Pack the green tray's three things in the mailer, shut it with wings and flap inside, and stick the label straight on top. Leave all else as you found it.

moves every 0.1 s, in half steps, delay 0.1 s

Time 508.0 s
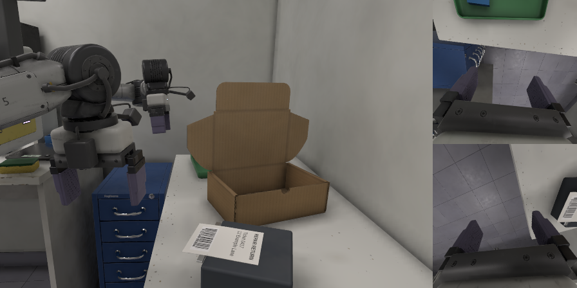C514 R459547349506600506600494492094e404524288 L457545468511599490504489401094e424522546

hold
R500496500 L500496500
R500488500e500488500 L500488500e500488500
R500476500e500476500 L500476500e500476500
R500466500e500464500 L500466500e500464500
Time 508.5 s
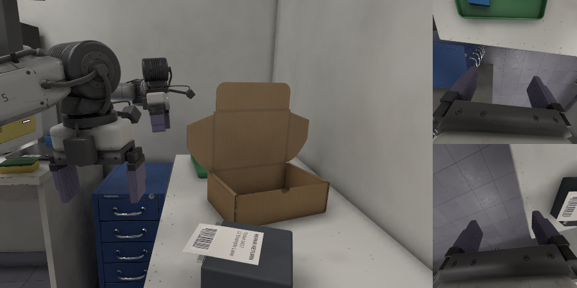C514 R458545349506600506600494492094e404522288 L457542468511599490504489401094e424520546

R500456500e503462501 L500456500e500460500
R500454500e503462501 L500454500e501458497
R500456500e501460502 L502456499e502458499
R500456500e500456500 L500456500e500456500
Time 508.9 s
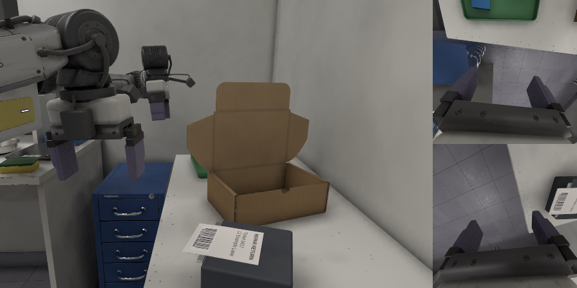C514 R458535349506600506600494492094e404514288 L457533468511599490504489401094e424511546

R500456500e500454500 L500456500e500456500
R500456500e500456500 L500456500e500456500
R500456500e500458500 L500456500e500458500
R500456500e500456500 L500456500e500456500
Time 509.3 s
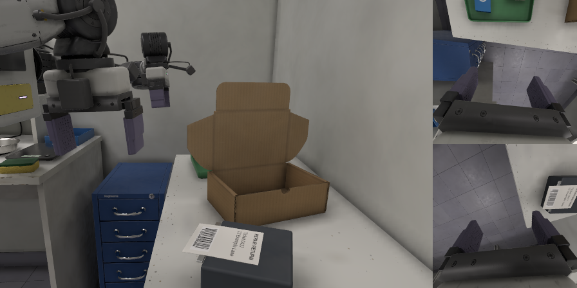C514 R458526349506600506600494492094e404504288 L457524468511599490504489401094e424502546

R500456500e500456500 L500456500e500456500
R500458500e500456500 L500458500e500458500
R500458500e500458500 L500458500e500458500
R500460500e500458500 L500460500e500458500
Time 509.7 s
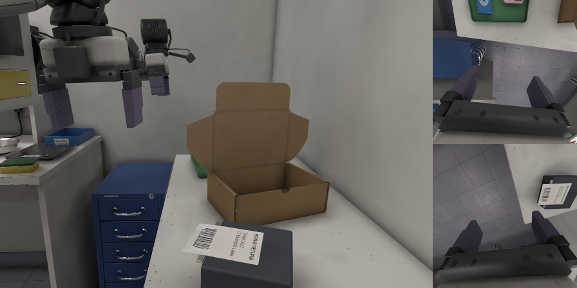C514 R458517349506600506600494492094e404495288 L457515468511599490504489401094e424493546

R500462500e500460500 L500462500e500460500
R500462500e500462500 L501464502e500462500
R500464500e500464500 L500464500e500464500
R500466500e500464500 L500464500e500464500
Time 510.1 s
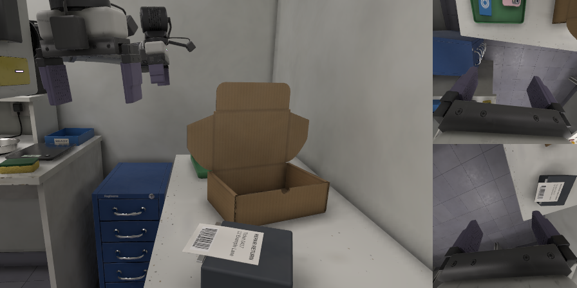C514 R458509349506600506600494492094e404487288 L457507468511599490504489401094e424485546

R500466500e500466500 L500466500e500466500
R500468500e500468500 L500468500e500468500
R500468500e500468500 L500468500e500468500
R500474500e498470501 L500474500e500472500
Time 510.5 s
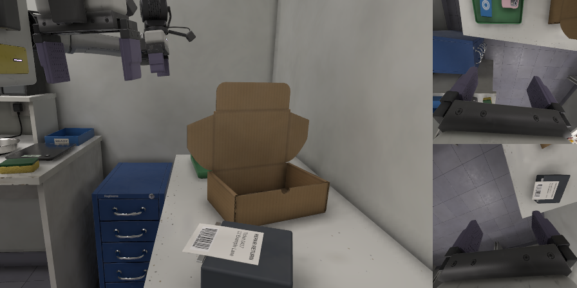C514 R459502349506600506600494492094e404480288 L457500468511599490504489401094e424478546

R500482500e497472499 L500482500e498476501
hold
hold
hold
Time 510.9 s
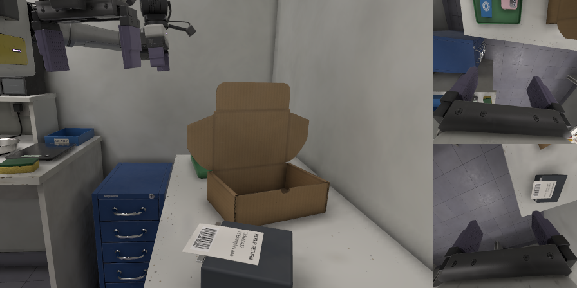C514 R458500349506600506600494492094e404477288 L457498468511599490504489401094e424475546

L500498500
hold
B502500497
B510500485
B521500466
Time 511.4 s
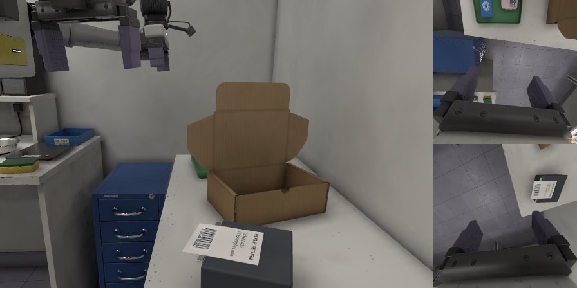C514 R458500349506600506599494492094e403477287 L458498467511599490503489401094e427475545

B531500449
B536501442
B535502444
B528503456
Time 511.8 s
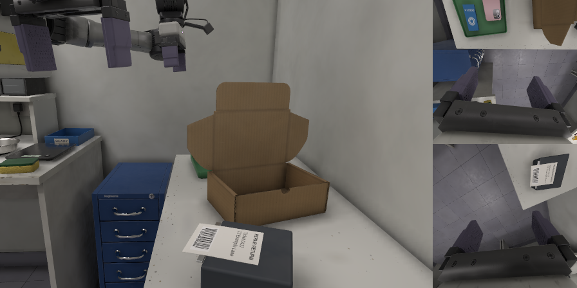C514 R459500334507600505597494477094e394477281 L475498452510599488489489401094e458475532

B516502474
hold
hold
hold
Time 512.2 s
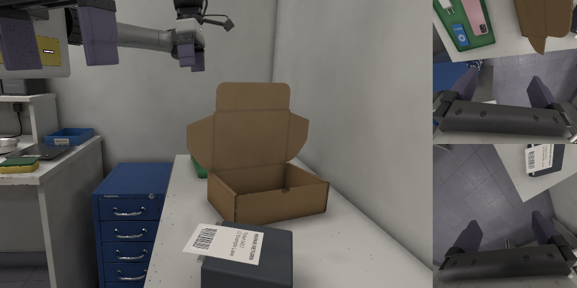C514 R458500328507600504596494471094e391477280 L483498444509599487482489402094e467475528

hold
hold
hold
hold
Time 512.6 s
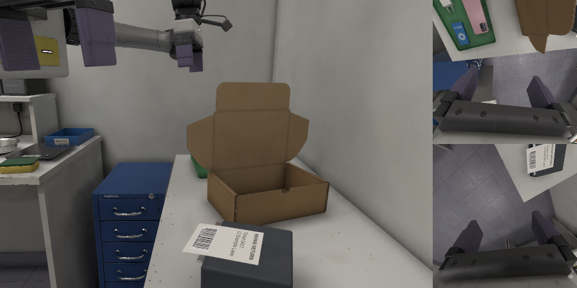C514 R458500328507600504596494471094e391477280 L482498445509599487482489402094e466475528

R511510515500488500460 L508520507500500500486
R523520533500470500460 L521542516500498500500
R533530545502444499460 L536574530502492496500
R536534551501422497500 L549594541507484492500
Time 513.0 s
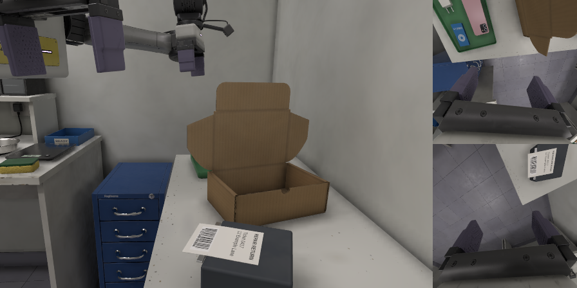C514 R461503333507600505599494485094e398480282 L485503447509599488484489402094e464479531

R538536550501408495460 L556610544508478491500
R536536551501404495460 L558610545509474488500
R538536550501404495460 L558610548508474486500
R539536551502406492467 L558610548508474486500
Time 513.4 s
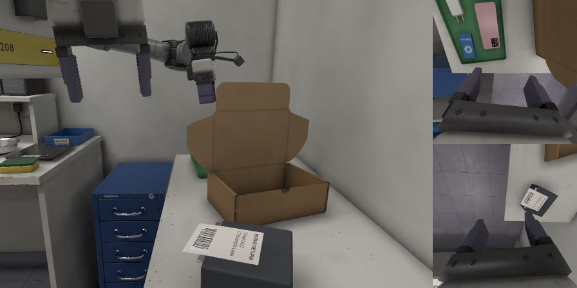C514 R469510343504599510587491549061e408486288 L497526456518598496499496400080e460488535

R539538551504406491500 L557610546508476486500
R538538550506406490500e543520531 L555606540505478485500
R538538550505404488500e541518532 L547594533503484489500
R540538549505406488500e540520533 L537576525502490492500
